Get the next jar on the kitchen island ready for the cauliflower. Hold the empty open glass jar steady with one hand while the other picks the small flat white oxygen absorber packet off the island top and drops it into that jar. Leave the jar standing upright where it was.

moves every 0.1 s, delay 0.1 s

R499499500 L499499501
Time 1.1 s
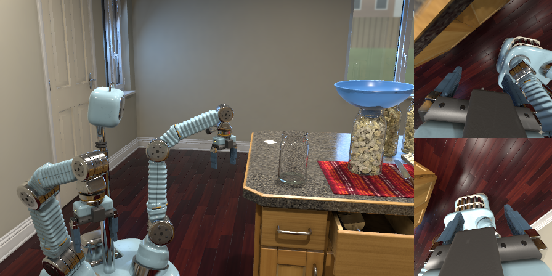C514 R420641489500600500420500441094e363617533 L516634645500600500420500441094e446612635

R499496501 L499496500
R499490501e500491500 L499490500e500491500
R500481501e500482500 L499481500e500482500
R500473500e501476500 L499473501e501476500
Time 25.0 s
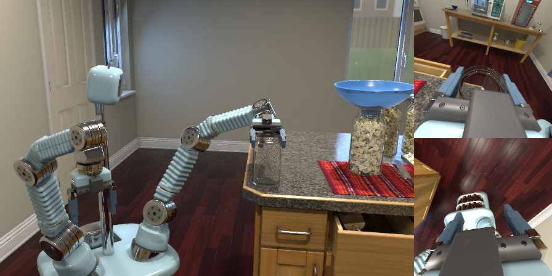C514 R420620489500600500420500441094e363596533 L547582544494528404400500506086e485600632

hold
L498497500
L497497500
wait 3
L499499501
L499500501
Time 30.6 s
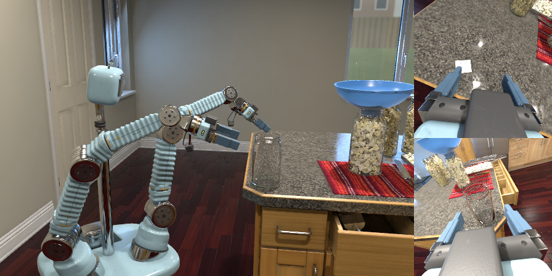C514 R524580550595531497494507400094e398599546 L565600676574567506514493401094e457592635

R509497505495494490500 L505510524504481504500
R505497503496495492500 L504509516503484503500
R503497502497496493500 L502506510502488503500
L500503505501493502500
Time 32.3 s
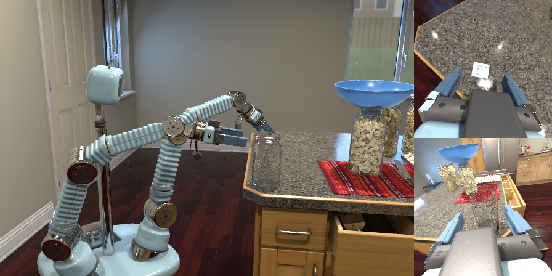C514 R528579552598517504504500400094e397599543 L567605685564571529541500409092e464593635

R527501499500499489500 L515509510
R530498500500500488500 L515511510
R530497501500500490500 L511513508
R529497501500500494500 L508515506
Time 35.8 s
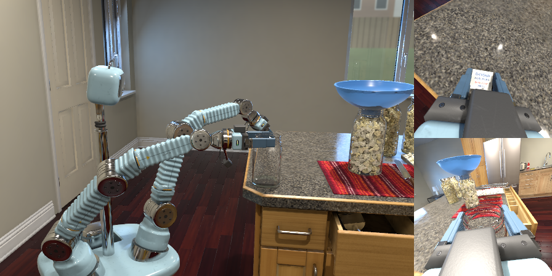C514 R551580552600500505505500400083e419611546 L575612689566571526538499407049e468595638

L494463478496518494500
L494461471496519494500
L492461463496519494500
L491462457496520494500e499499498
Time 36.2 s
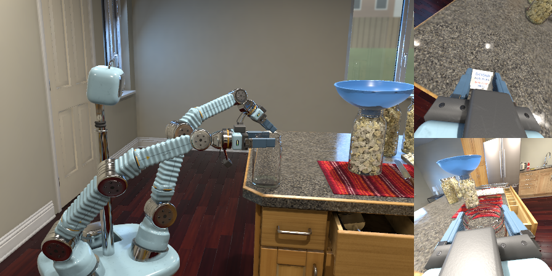C514 R551580552600501505505500400083e419611546 L574600681574567510519494402049e468595639

L490463452496520494500
L489465449496519494500
L488467446495519494500
L488469444495518495500
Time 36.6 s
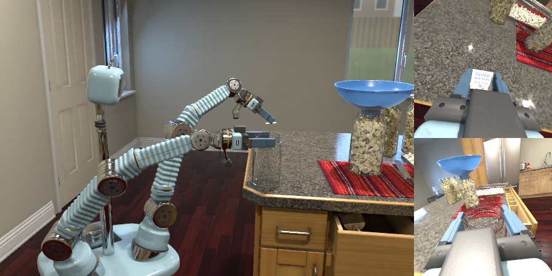C514 R551580552600501505505500400083e419611546 L570586663578561487492489401049e466594638

L488472443496518495500
L487473442496517495500
L487475442496517495500
L487477442496517495500
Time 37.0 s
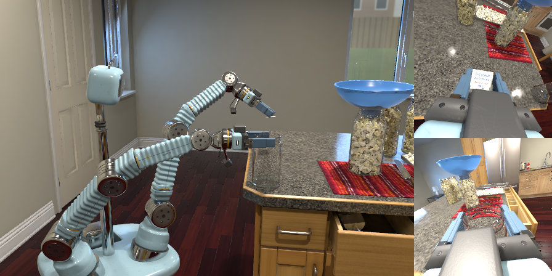C514 R551580552600501505505500400083e419611546 L565574639576553463466484407049e463594637

L487479440496517495500
L486481441496517495500
L486482440496517495500
L487484440496518495500e503500496
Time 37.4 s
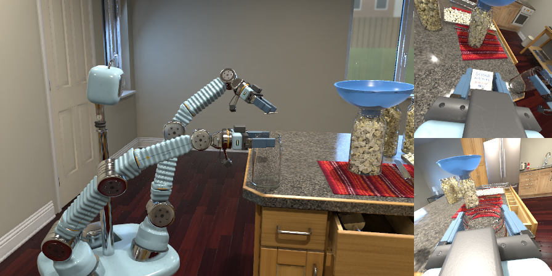C514 R551580552600501505505500400083e419611546 L561567615569546444445483418049e462593637

L487486440496518494500e505500496
L487488440495519494500
L486490441495519494500
L487491442495520494500
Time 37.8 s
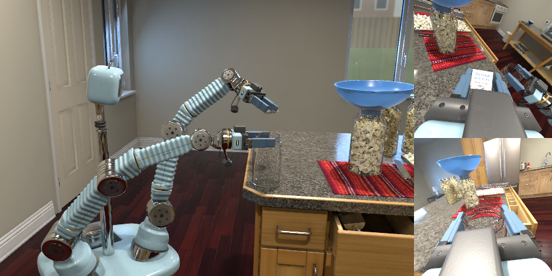C514 R551580552600501505505500400083e419611546 L557563595558539429428484433049e464593636

L488493447496520494500
L489496451496520494500
L490499455495520494500
L490500460495519494500
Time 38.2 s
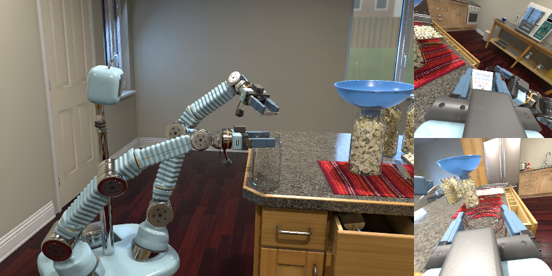C514 R551580552600501505505500400083e419611546 L552561571537530412410488458049e472596636

L491503465495520494500
L492504469496520494500
L494506475496519494500
L495507480496519495500
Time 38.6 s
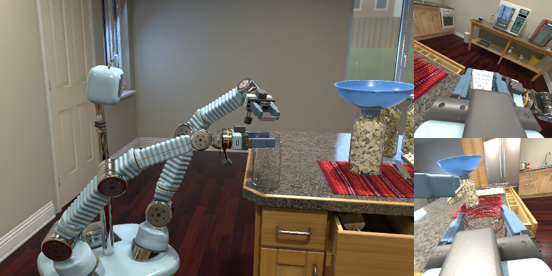C514 R551580552600501505505500400083e419611546 L549562558514523404402494484049e482599634

L495510485496517495500
L496513489497513496500
L496514493498507498500
L498514496
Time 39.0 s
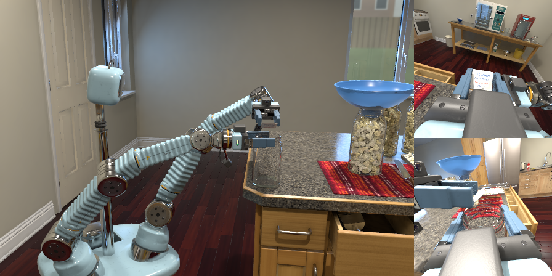C514 R551579552600501505505500400083e418611546 L548567552496518402400500504049e488602633

L499510499
hold
hold
hold
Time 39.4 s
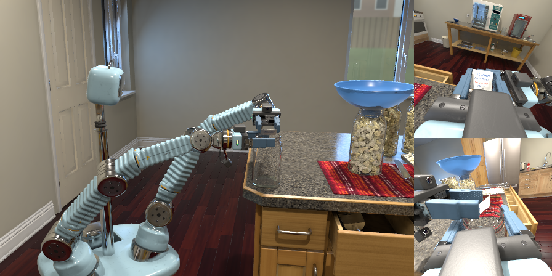C514 R551579552600501505505500400083e419611546 L548571551495518402400499505049e487601634

L498498500500501500540
L498498500500501500540
L498498500500500500540
hold
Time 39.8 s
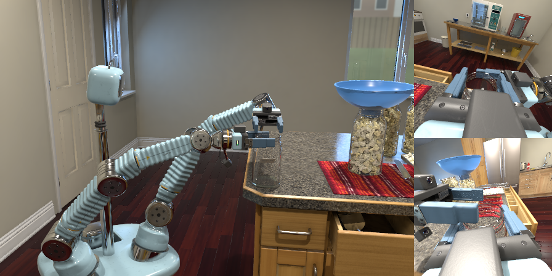C514 R551579552600501505505500400083e419611546 L548571551494518402400499506083e487601634

hold
hold
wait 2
R499498501500500499511
hold
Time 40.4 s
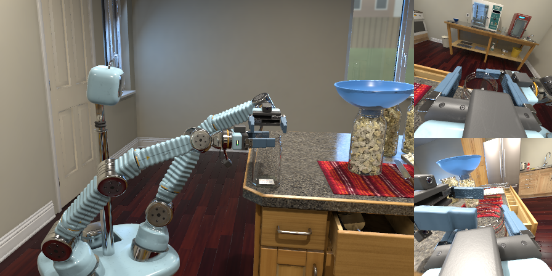C514 R551579552600500505505500400083e419611546 L548571551494518402400499506094e487601634

hold
hold
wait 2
R493498500
R485498499
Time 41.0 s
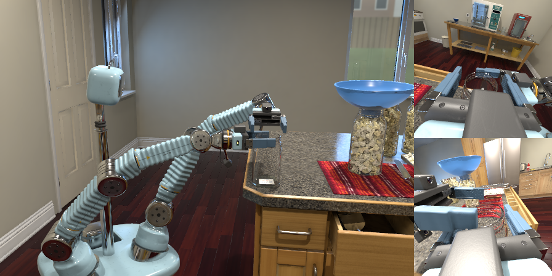C514 R551580552600500505505500400094e418610546 L548571551494518402400499506094e487601634

R474497499
R464498499
R459500499500500503500
R458502498500500508500
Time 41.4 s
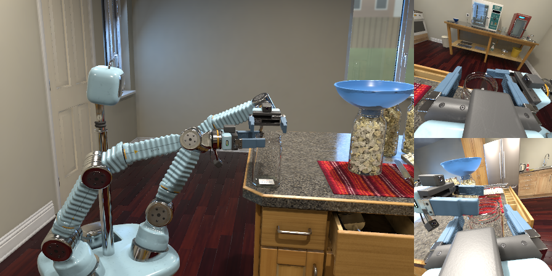C514 R539579552600500504504500400094e403601544 L548571551494518402400499506094e487601634

R461503498500500512500 L498500497499500499500
R464503499499500514500 L498502492497500499500
R469503500499500514500 L497505487494500500500
R475502500499499512500 L497509485492501500500
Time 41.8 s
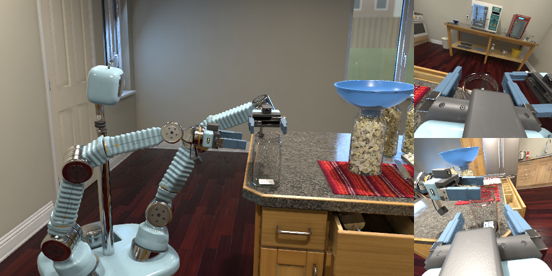C514 R525581551599517504504500400094e391598542 L547572549494514401400500506094e485600634

R482501500500499509500 L497512486490501500500
L498514489490500500500
L498512494493499500500
L499510498496500500500
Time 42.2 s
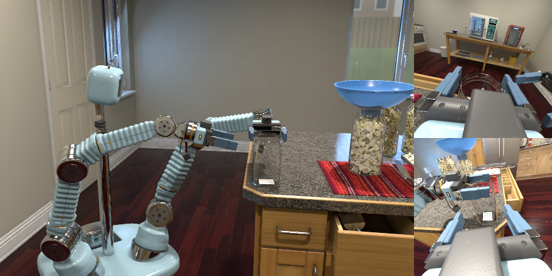C514 R521582551597524505505500400094e390597541 L547578544494502400400501506094e481599635

L499506500
hold
hold
hold
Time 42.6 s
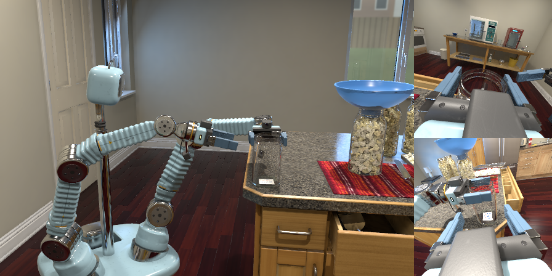C514 R521582551597524505505500400094e390597541 L547580544493500400400501507094e480598635

hold
R498499500
hold
R498499499
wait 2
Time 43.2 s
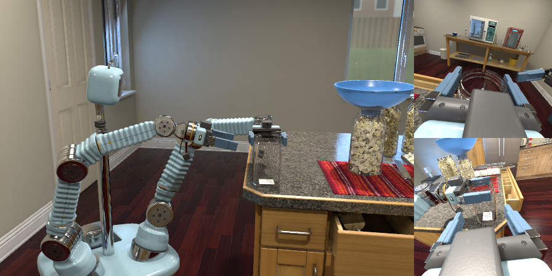C514 R521582551597524505505500400094e389597541 L547580544493500400400501507094e480598635

hold
L498499500500500500478
hold
hold
hold
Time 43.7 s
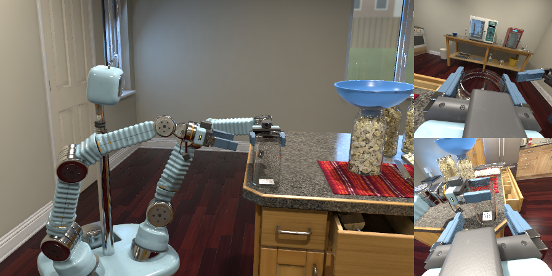C514 R521582551597524505505500400094e389597541 L547580544493500400400501507086e480598635

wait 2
L499494500
L499488501
L501481502
L504477503499498499500
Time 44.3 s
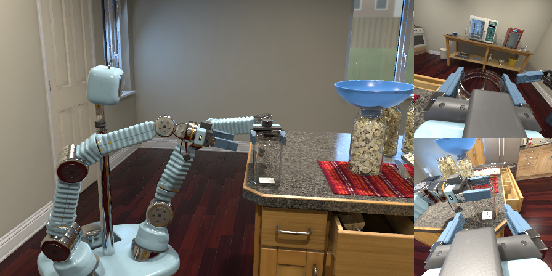C514 R521582551597524505505500400094e389597541 L547577544493501400400500507086e482599635

L510479504499494500500
L515483505499489500500
L522489508500485500500
L527492510500484500500
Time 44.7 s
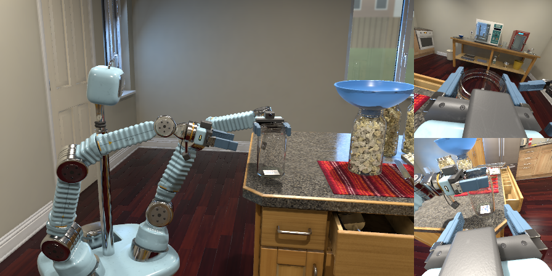C514 R521582551597524505505500400094e389597541 L553571546505500400400501495086e482599635

L531495512500483500500
L531497512500483500500
L529500512500483500500
L528502512500483500500
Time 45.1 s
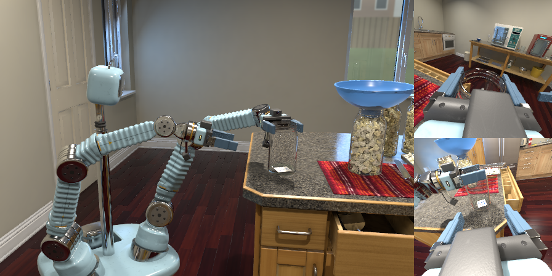C514 R521582551597524505505500400094e389597541 L565570550525500403403501475086e481599635

L524505511500483500500
L519506509500484500500
L513508507500486500500
L508509505500488500500
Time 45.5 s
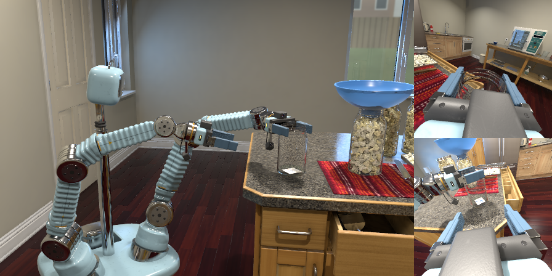C514 R521582551597524505505500400094e389597541 L574573553545500411411501455086e478597636

L504511503
L501512502
L499510501
L498507500
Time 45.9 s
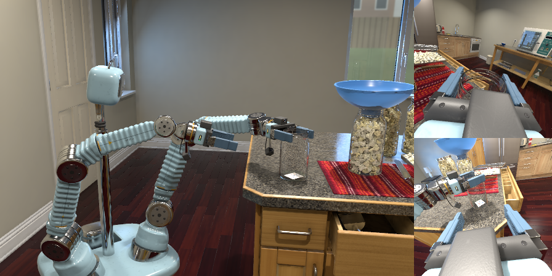C514 R521582551597524505505500400094e389597541 L576579555552500415415501448086e474596636

hold
hold
hold
L499498500
hold
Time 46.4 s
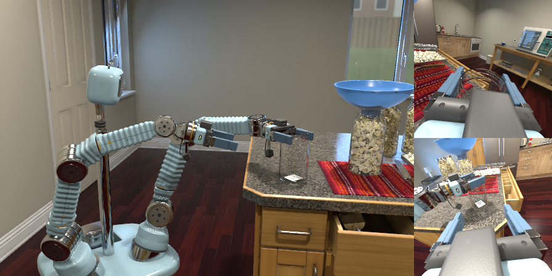C514 R521582551597524505505500400094e389597541 L576580554552500415415501448086e474596636

hold
hold
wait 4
L498497500500500500510
L498498500
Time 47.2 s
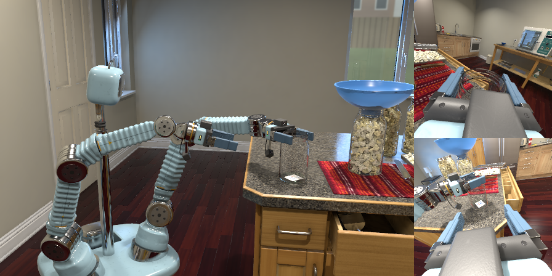C514 R521582551597524505505500400094e389597541 L576580554552500415415501448087e474596636

hold
hold
hold
L496499506
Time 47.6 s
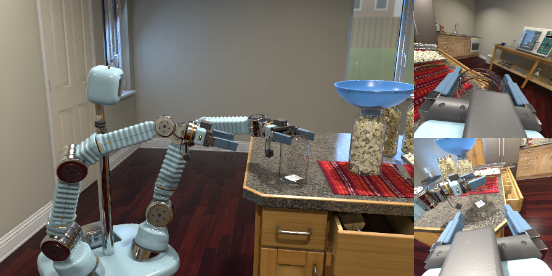C514 R521582551597524505505500400094e389597541 L576580554552500415415500448094e474596636

L492500513
L485500522
L480499529
L478500534503500501500
